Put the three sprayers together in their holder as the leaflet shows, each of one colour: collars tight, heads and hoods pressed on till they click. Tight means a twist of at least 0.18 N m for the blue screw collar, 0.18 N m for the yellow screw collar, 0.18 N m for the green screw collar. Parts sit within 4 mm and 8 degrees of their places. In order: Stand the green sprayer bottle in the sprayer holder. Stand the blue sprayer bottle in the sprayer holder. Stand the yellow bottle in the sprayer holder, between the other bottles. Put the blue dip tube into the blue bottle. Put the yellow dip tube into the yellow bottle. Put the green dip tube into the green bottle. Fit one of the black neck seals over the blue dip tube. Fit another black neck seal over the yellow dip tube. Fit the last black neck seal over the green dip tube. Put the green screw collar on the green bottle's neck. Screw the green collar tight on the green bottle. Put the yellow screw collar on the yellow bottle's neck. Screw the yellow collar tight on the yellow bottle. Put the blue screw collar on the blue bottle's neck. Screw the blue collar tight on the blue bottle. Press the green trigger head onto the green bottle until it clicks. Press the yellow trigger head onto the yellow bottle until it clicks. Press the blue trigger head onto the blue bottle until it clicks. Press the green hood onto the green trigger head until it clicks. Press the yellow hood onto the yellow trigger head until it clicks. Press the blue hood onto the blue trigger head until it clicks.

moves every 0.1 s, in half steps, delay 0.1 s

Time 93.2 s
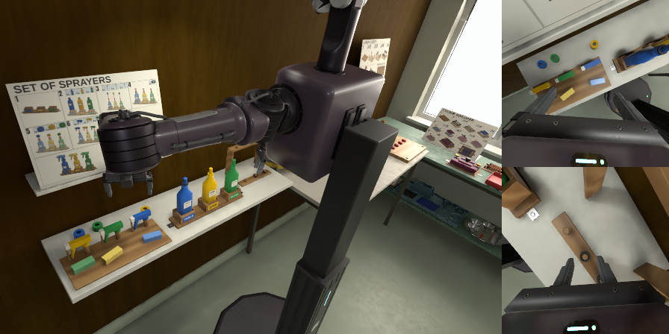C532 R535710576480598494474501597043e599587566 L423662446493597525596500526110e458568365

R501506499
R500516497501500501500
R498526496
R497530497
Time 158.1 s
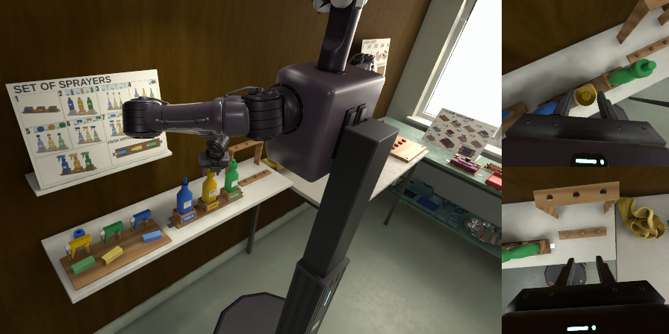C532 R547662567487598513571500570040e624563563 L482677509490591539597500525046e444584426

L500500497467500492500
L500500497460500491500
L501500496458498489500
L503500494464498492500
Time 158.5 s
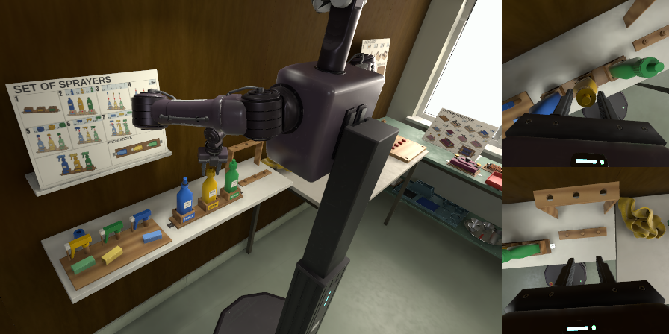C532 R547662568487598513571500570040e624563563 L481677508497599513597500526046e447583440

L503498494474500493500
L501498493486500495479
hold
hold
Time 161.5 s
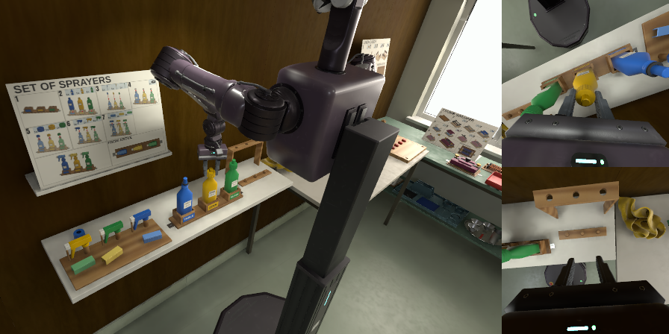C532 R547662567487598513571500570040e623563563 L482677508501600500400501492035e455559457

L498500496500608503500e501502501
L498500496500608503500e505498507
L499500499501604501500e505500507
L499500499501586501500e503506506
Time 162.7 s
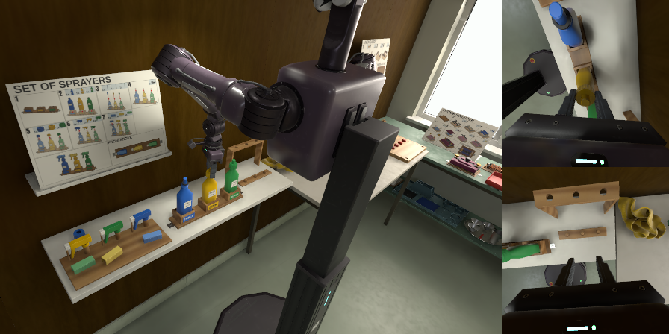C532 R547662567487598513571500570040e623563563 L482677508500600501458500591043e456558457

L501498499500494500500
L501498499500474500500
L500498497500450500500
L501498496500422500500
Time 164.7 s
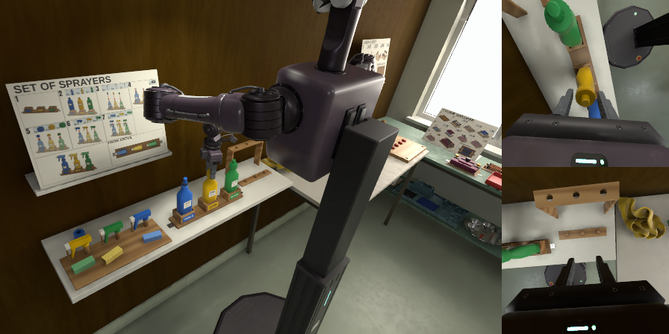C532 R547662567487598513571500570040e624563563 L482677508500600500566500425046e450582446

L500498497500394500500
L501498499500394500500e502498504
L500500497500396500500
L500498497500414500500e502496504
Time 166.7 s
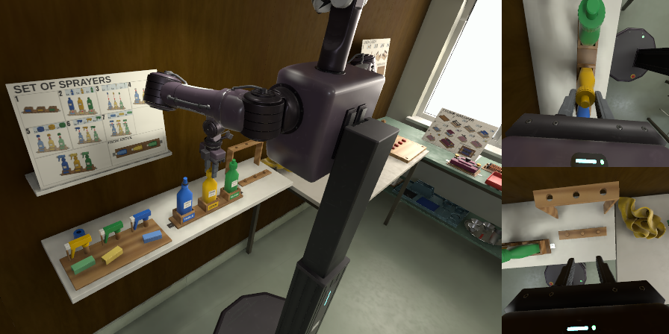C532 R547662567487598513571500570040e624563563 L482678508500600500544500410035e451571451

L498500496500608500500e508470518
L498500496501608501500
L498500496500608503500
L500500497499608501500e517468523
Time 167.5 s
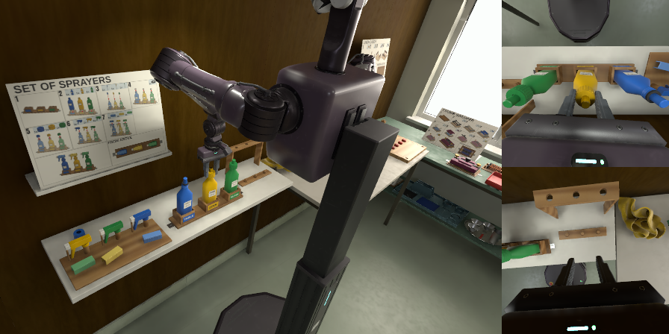C532 R547662567487598513571500570040e624564563 L482678508501600500412501453035e455560457

L498500496501608501500e503504506
L498500496500608500500e501502501
L499500499500608503500e505502507
L500500497500608503500e503504506
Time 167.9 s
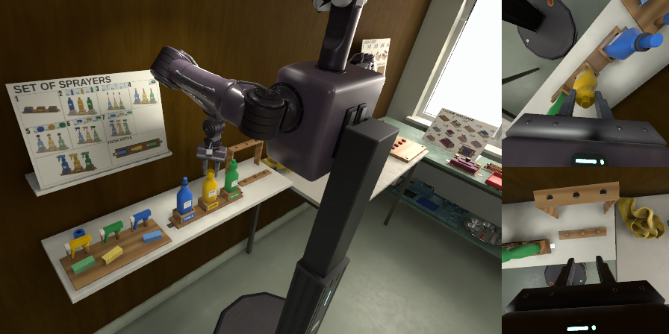C532 R547662567487598513571500570040e624563563 L482678508501600500405501532035e455560457

L499500499500604503500e505500507
L499500499501586501500e501500501
L499500499501564501500e499504499
L499500499501536501500
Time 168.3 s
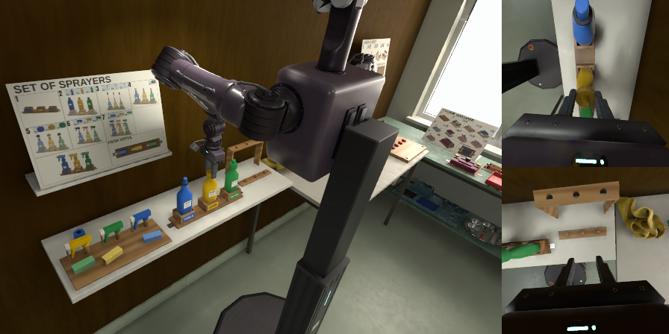C532 R547662567487598513571500570040e624564563 L482678508501600500449500586035e455560457

hold
L500500497501502501500
hold
L499500499501500501511
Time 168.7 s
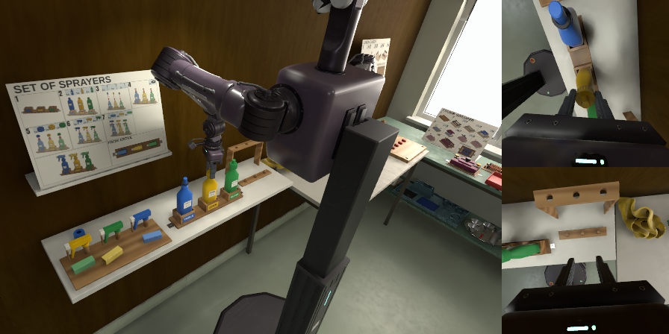C532 R547662567487598513571500570040e624563563 L482678508501600500458500591035e455560457

hold
hold
hold
hold
L501498496
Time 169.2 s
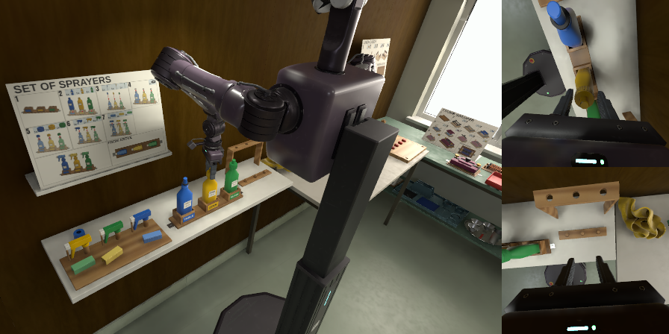C532 R547662567487598513571500570040e624564563 L482678508500600500458500591046e455560457

L501498496500496500500
L501498496500474500500
L501498496500450500500
L500498497500422500500
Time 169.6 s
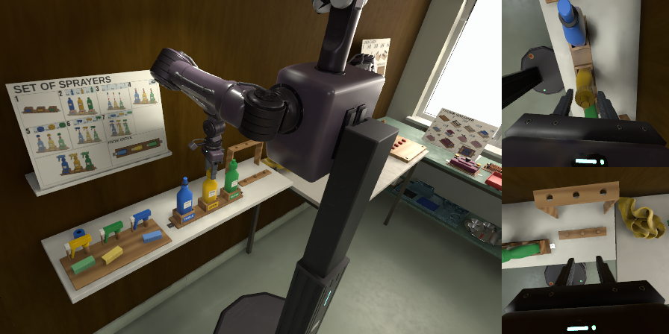C532 R547662567487598513571500570040e624564563 L482678508500600500441500581046e454561456

L500500497500402500500
L500500497501394499500
L500500497500394500500
L500498497500394500500
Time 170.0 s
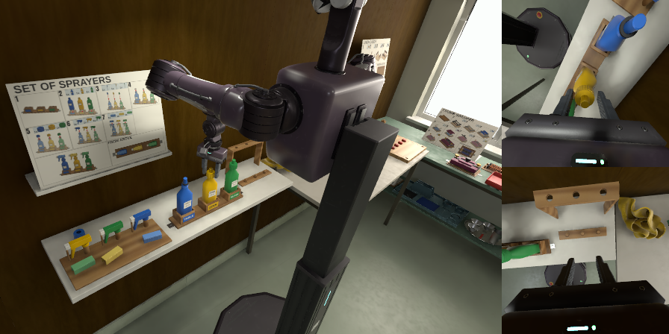C532 R547662567487598513571500570040e624564563 L482678508500600500401500517046e452569452

L503498497500392500500
L500500497500392500500
L500500497500392500500e500528494
L500498497500392500500
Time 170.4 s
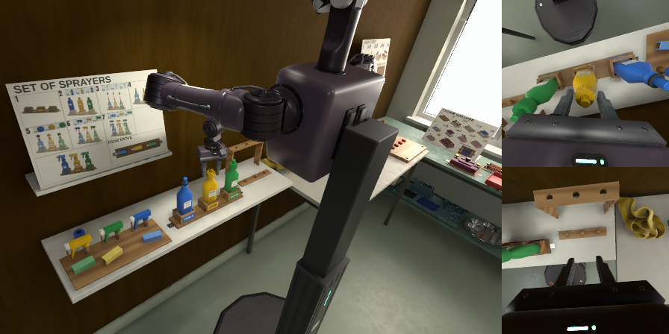C532 R547662567487598513571500570040e624563563 L482678508500600500421500439046e451576449

L500498497500392500500
L501500496500394500500
L501500496500394500500e501522493
L500500497500392500500
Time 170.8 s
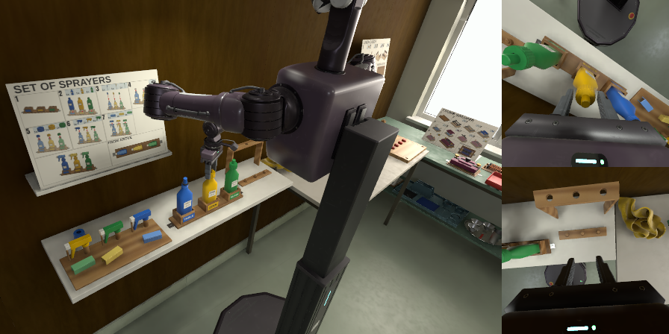C532 R547662567487598513571500570040e624563563 L482678508500600500500500400046e450581447

L500498497500392500500e501506501
L500498497500394500500
L500498497500394500500e502496504
L500500497500392500500e502496504
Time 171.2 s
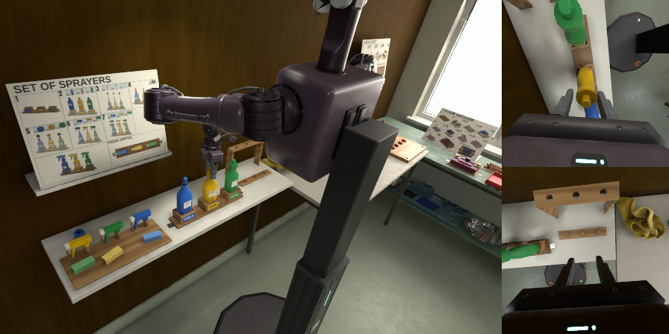C532 R547662567487598513571500570040e624563563 L482678508500600500566500425046e450583446

L500498497500392500500e500494503
L501498496500392500500
L500498497500396500500e501502501
L501500496500414500500e500494503
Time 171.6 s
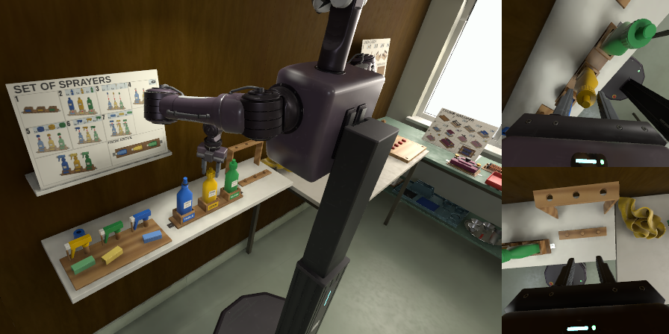C532 R547662567487598513571500570040e624563563 L482678508500600500600500496046e450583446

L501498499500436500479
L500498497500464500500
hold
hold
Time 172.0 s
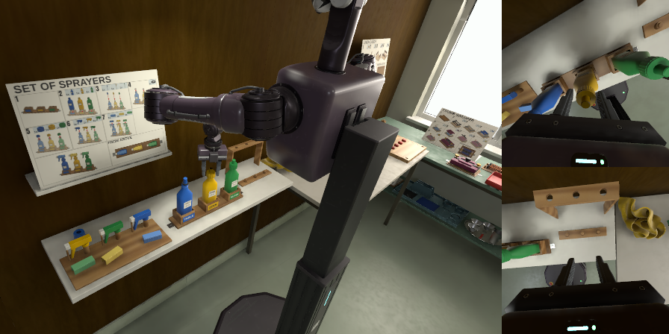C532 R547662567487598513571500570040e624563563 L482678508500600500597500526043e451583446

hold
hold
L500500497500504500500
L500500497500526500500
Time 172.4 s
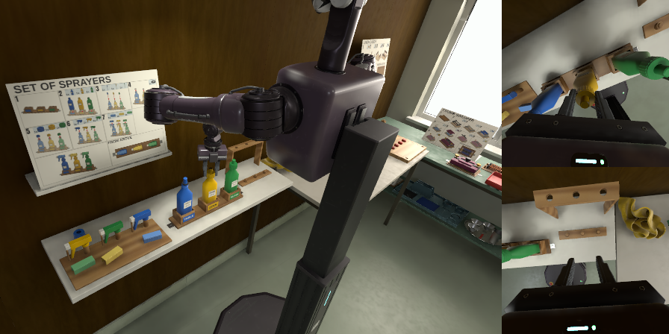C532 R547662567487598513571500570040e624563563 L482678508500600500598500522035e451583446

L501500496500550500500e500484508
L501500496500578500500
L500500497500598500500
L500500497500606500500e502472513
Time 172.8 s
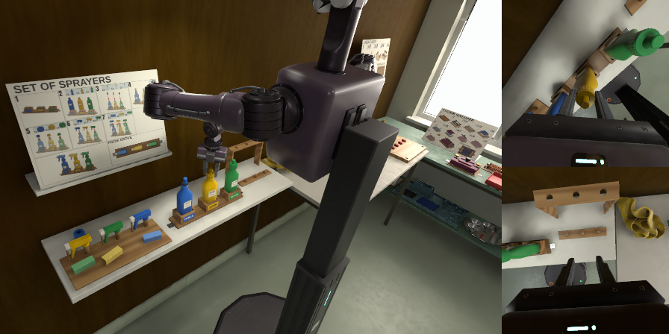C532 R547662567487598513571500570040e624563563 L482678508500600500595500470035e450579448

L500500497500606500500
L500500497500608500500
L500500497499608501500e508474518
L498500496499608501500
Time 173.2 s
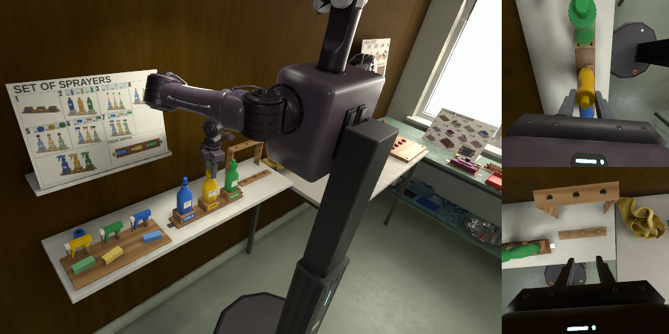C532 R547662567487598513571500570040e624563563 L482678508500600501544501410035e451573451

L498500496500608500500e510468522
L498500496500608500500
L498500496500608503500
L498500496500606503500
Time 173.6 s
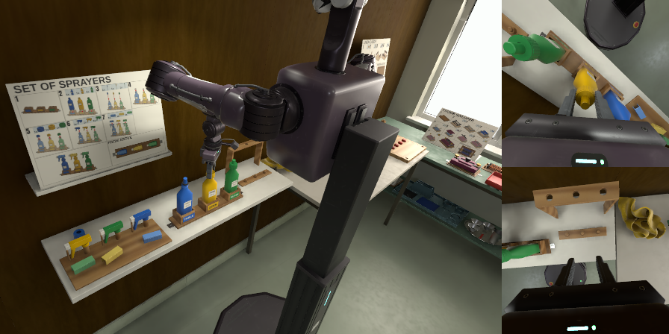C532 R547662567487598513571500570040e624563563 L482678508500600501455501411035e453566454

L498500496499606501500e518466525
L498500496499608501500
L498500496500608503500e510486512
L498500496500606503500e505500507
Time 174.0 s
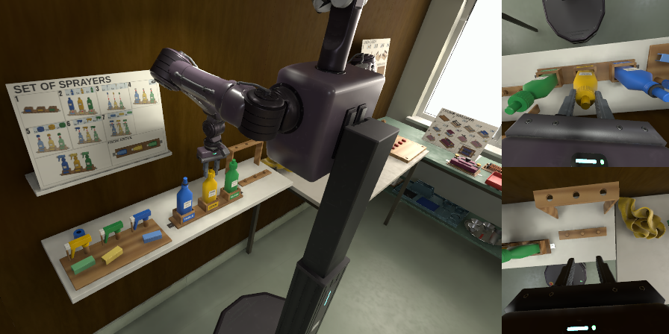C532 R547662567487598513571500570040e624564563 L482678508501600500408501462035e455560457

L497500497500608503500e505500507
L497500497500608503500e505502507
L499500499500608503500e502506504
L499500499501606501500e505500507
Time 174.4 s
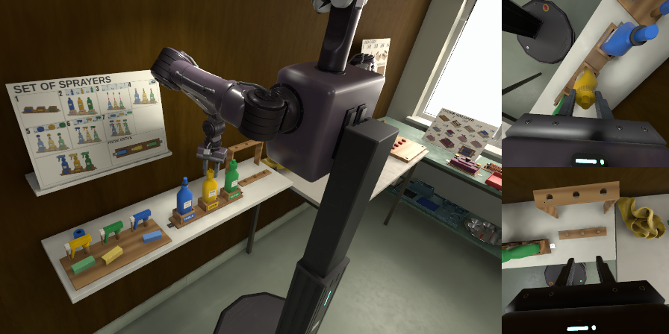C532 R547662567487598513571500570040e623563563 L482678508501600500409501541035e455560457

L499500499501606501500e501500501
L500498497501590501500
L500498497501566501500e501498501
L500498500500540500500
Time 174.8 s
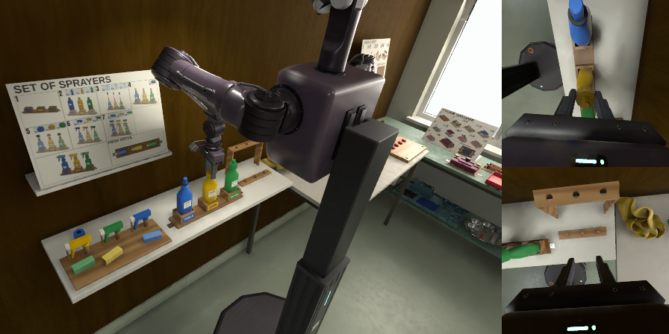C532 R547662567487598513571500570040e624564563 L482678508500600500452500588035e456560457

L501498499500516500500
L500498497
hold
L500498497500500500511
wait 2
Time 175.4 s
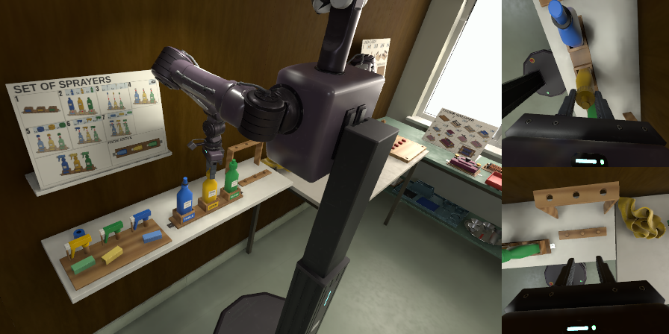C532 R547662567487598513571500570040e624564563 L482678508500600500457500590035e456560457

hold
hold
hold
L500500497501498501500
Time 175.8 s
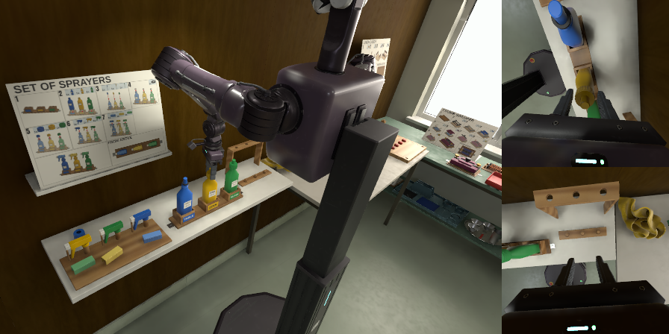C532 R547662567487598513571500570040e624564563 L482678508500600500457500590046e456560457

L500500497501480501500
L501498496500460500500
L500498497500438500500
L500500497501424499500
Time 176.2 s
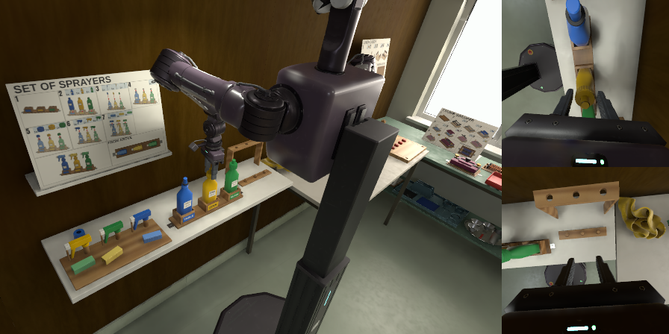C532 R547662567487598513571500570040e624564563 L482678508500600500434499575046e454562456

L500500497501430499500
L501500496500446500479
L500498497500472500500
L500498497500492500500
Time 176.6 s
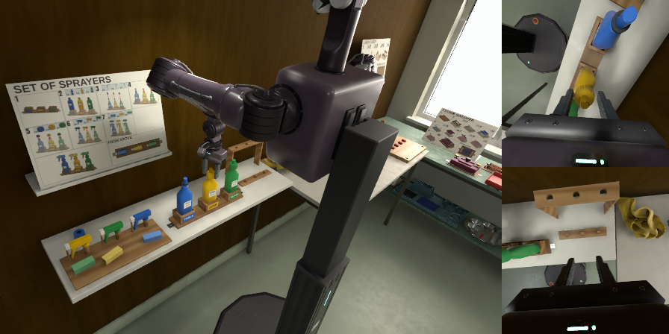C532 R547662567487598513571500570040e624564563 L482678508500600500410500543042e453566454

hold
hold
L501500496500500500500
L501498496500504500500
L500498497500520500500
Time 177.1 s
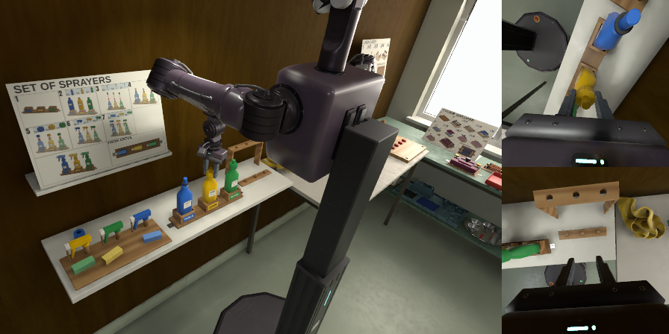C532 R547662567487598513571500570040e624564563 L482678508500600500409500542035e453566454

L500498497500542500500
L500498497500566500500
L500498497500580500500
L499498499500572500500
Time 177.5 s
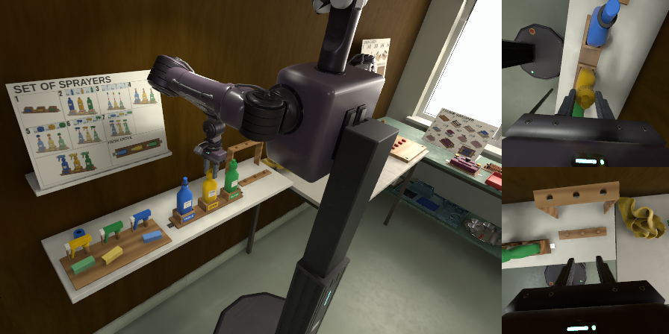C532 R547662567487598513571500570040e624564563 L482678508500600500430500572035e454563456

L497498497501554501500
L500498497501532501500
hold
L500498497500504500500
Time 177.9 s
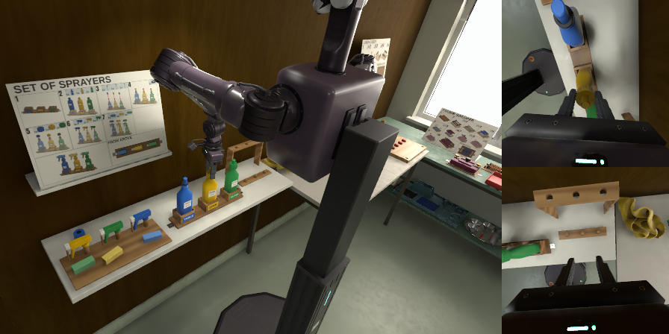C532 R547662567487598513571500570040e624564563 L482678508500600500457500590035e455561457

hold
hold
L500498497500500500511
hold
hold
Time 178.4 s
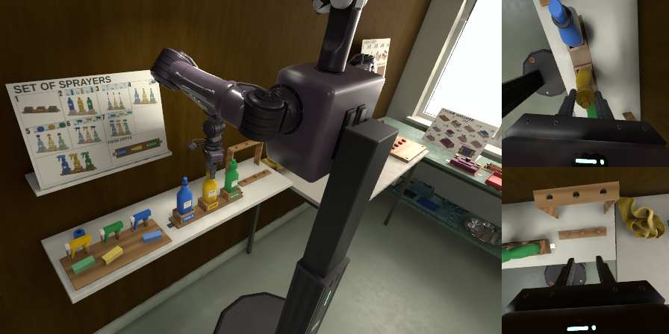C532 R547662567487598513571500570040e624564563 L482678508500600500457500590036e455561457

hold
hold
L500500497
L500500497500496500500
L501500496500474500500
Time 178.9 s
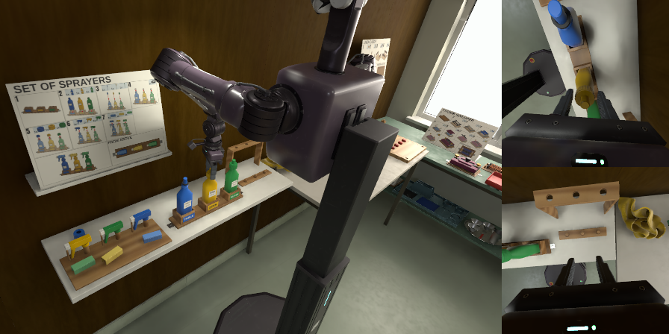C532 R547662567487598513571500570040e624564563 L482678508500600500457500590046e455561457

L501498496500448500500
L500498497500420500500
L499500499501398501500
L498500496500388500500
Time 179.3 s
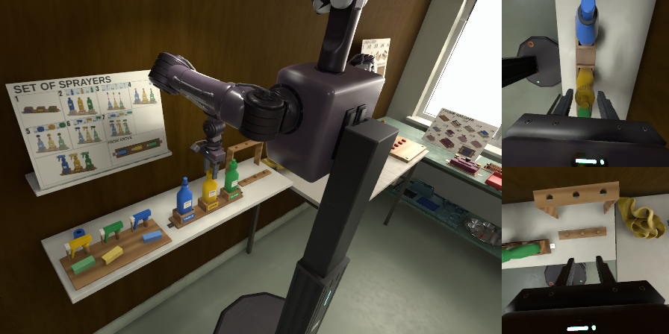C532 R547662567487598513571500570040e624564563 L482678508500600500421500561046e453566454

L501498496500386500500e492532488
L500498497500386500500
L501500499500388500500
L500500497500388500500
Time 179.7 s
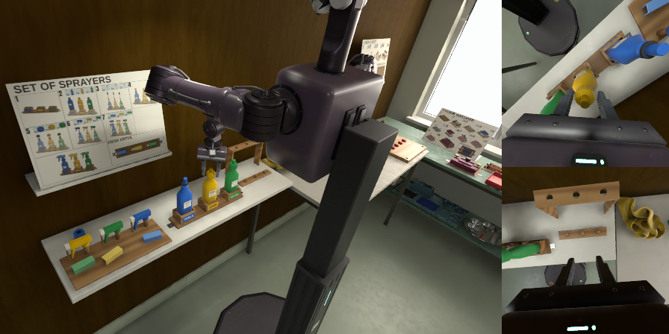C532 R547662567487598513571500570040e624564563 L482678508500600500402500479046e451573451

L501500496500388500500e498526490
L500498494500386500500
L500498497500386500500
L500500497500388500500
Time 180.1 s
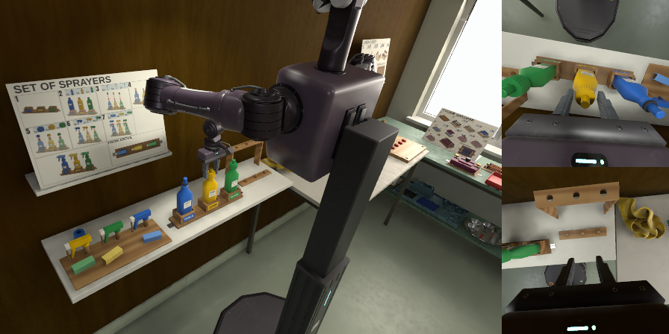C532 R547662567487598513571500570040e624563563 L482678508500600500452500412046e450580448

L500500497500388500500
L500500497500386500500e501508499
L500498497500390500500e502498504
L501498499500410500500
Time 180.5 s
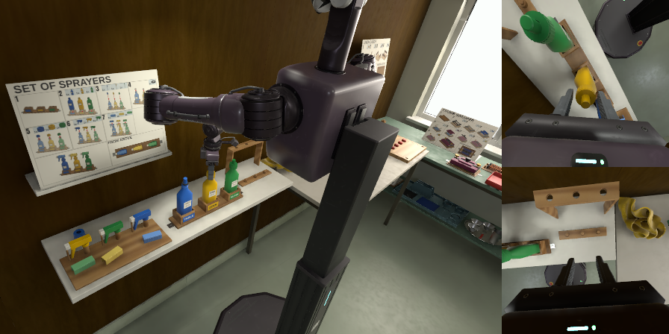C532 R547662567487598513571500570040e624563563 L482679508500600500535500406046e450583447

L503498497500432500479e502498504
L501500496500462500500
L500498497e500490506
L500498497500498500500
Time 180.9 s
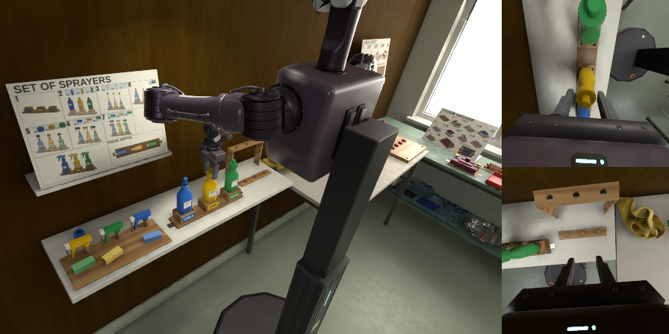C532 R547662567487598513571500570040e624563563 L482679508500600500571500429035e450582447

hold
hold
L500498497501506501500
L500498497501526501500
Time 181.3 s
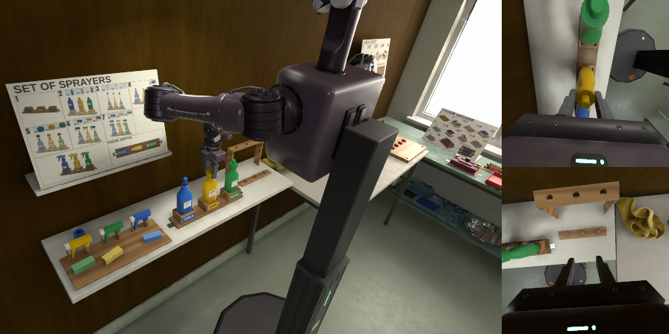C532 R547662567487598513571500570040e624563563 L482678508500600500570500429034e450582447

L500498497500552500500
L498498496500584500500
L497498497501608501500e502470513
L501498499501614501500
